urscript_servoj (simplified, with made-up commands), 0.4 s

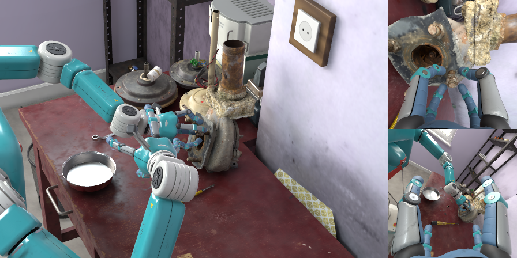R joints 32 54 22 117 -57 85 -102, 372 -268 377, 16 94 -29, 96 -23 -19, 126, tips 0 -73 123, 72 0 123, 0 72 123, -72 0 123. L joints 79 21 -81 80 3 -59 -44, 656 -24 144, 93 -23 -30, 38 60 70, 36, tips 0 24 123, 25 0 123, 0 -25 123, -25 0 123. Torso joints 371. Camera -98 -1242 1227, 41 68 -60, 87 -49 5
right: servoj([0.5574, 0.9493, 0.3873, 2.0359, -0.9909, 1.4849, -1.7818])
right: rq_move(0)
right: set_thumb([0.000, -0.073, 0.123])
right: set_index([0.072, 0.000, 0.123])
right: set_middle([0.000, 0.072, 0.123])
right: set_ring([-0.072, 0.000, 0.123])
left: servoj([1.3807, 0.3735, -1.4153, 1.4028, 0.0552, -1.0372, -0.7751])
left: rq_move(183)
left: set_thumb([0.000, 0.024, 0.123])
left: set_index([0.025, 0.000, 0.123])
left: set_middle([0.000, -0.025, 0.123])
left: set_ring([-0.025, 0.000, 0.123])
set_torso([0.371])

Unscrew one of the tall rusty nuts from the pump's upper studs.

right: servoj([0.5581, 0.9501, 0.3878, 2.0351, -0.9901, 1.4852, -1.7816])
left: servoj([1.6111, 0.3727, -1.7408, 1.4022, 0.1717, -1.0014, -1.3564])
left: rq_move(181)
left: set_thumb([0.000, 0.025, 0.123])
left: set_middle([0.000, -0.026, 0.123])
